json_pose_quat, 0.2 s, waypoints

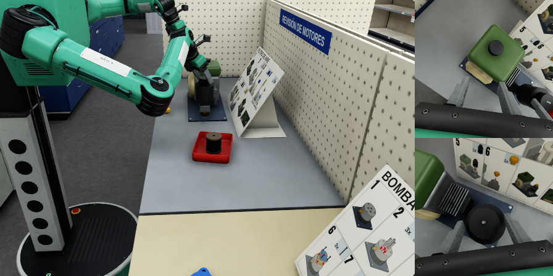R 604 118 179, 43 30 -85, 57 -82 -1, 72. L 529 333 266, 41 8 -91, 46 -88 13, 52. Base. Camera 526 -1236 614, 6 88 -47, 100 -7 1
{"right": {"position": [0.604, 0.118, 0.179], "rotation": [0.084, -0.919, -0.285, -0.258], "gripper": 0.072}, "left": {"position": [0.529, 0.333, 0.266], "rotation": [0.012, 0.944, 0.248, 0.215], "gripper": 0.052}, "base": [0.000, 0.000, 0.000]}

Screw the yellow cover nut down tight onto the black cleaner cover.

{"right": {"position": [0.596, 0.109, 0.212], "rotation": [0.083, -0.921, -0.278, -0.261]}, "left": {"position": [0.509, 0.299, 0.266], "rotation": [0.016, 0.941, 0.281, 0.190]}, "base": [0.000, 0.001, 0.001]}
